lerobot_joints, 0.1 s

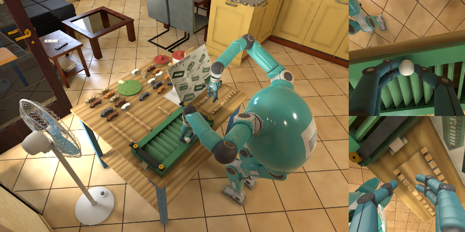R joints 149 36 -91 101 119 -78 126, 395 68 125, 0 0 -100, 82 -57 0, 37, tips 0 -28 146, 12 26 147, -12 26 147. L joints 99 131 -67 133 -68 80 105, 321 414 84, -1 0 -100, 23 97 0, 23, tips 0 21 145, 12 -19 146, -12 -18 146. Torso joints 339. Base. Camera -121 1034 1122, 44 -51 -74, -75 -66 0
{"right_j1.pos": 148.6, "right_j2.pos": 36.3, "right_j3.pos": -91.0, "right_j4.pos": 101.5, "right_j5.pos": 118.6, "right_j6.pos": -78.0, "right_j7.pos": 126.3, "right_grip.pos": 29, "right_thumb_x.pos": 0.0, "right_thumb_y.pos": -27.9, "right_thumb_z.pos": 145.8, "right_index_x.pos": 11.5, "right_index_y.pos": 26.4, "right_index_z.pos": 146.8, "right_middle_x.pos": -11.5, "right_middle_y.pos": 26.0, "right_middle_z.pos": 146.8, "left_j1.pos": 98.8, "left_j2.pos": 130.6, "left_j3.pos": -67.4, "left_j4.pos": 133.2, "left_j5.pos": -68.3, "left_j6.pos": 80.3, "left_j7.pos": 105.0, "left_grip.pos": 18, "left_thumb_x.pos": 0.0, "left_thumb_y.pos": 21.2, "left_thumb_z.pos": 145.0, "left_index_x.pos": 11.5, "left_index_y.pos": -19.1, "left_index_z.pos": 146.2, "left_middle_x.pos": -11.5, "left_middle_y.pos": -18.4, "left_middle_z.pos": 146.1, "t1.pos": 338.8, "forward.pos": 0.0, "left.pos": 0.0, "turn_left.pos": 0.0}

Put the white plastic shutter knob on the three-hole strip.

{"right_j1.pos": 148.6, "right_j2.pos": 36.3, "right_j3.pos": -90.9, "right_j4.pos": 101.4, "right_j5.pos": 118.6, "right_j6.pos": -78.0, "right_j7.pos": 126.3, "right_grip.pos": 30, "right_thumb_x.pos": 0.0, "right_thumb_y.pos": -27.9, "right_thumb_z.pos": 145.9, "right_index_x.pos": 11.5, "right_index_y.pos": 26.3, "right_index_z.pos": 146.9, "right_middle_x.pos": -11.5, "right_middle_y.pos": 25.7, "right_middle_z.pos": 146.0, "left_j1.pos": 99.5, "left_j2.pos": 130.2, "left_j3.pos": -68.2, "left_j4.pos": 133.2, "left_j5.pos": -68.5, "left_j6.pos": 80.4, "left_j7.pos": 78.6, "left_grip.pos": 6, "left_thumb_x.pos": 0.0, "left_thumb_y.pos": 9.7, "left_thumb_z.pos": 141.0, "left_index_x.pos": 11.5, "left_index_y.pos": -11.3, "left_index_z.pos": 144.1, "left_middle_x.pos": -11.5, "left_middle_y.pos": -12.1, "left_middle_z.pos": 144.4, "t1.pos": 338.7, "forward.pos": 0.1, "left.pos": 0.1, "turn_left.pos": 0.0}
